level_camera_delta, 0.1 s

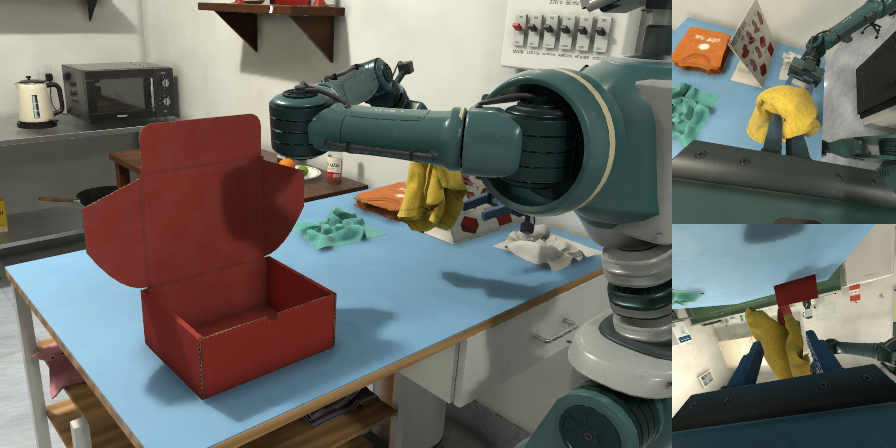R 324 421 1304, -87 17 -46, 47 1 -88, 60. L 186 259 1239, 57 65 51, 66 1 -75, 7. Base. Camera 570, 1 33 94, 100 -3 0

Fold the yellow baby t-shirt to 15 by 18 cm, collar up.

R496504504500500500520 L500500500500500500498 B500500500
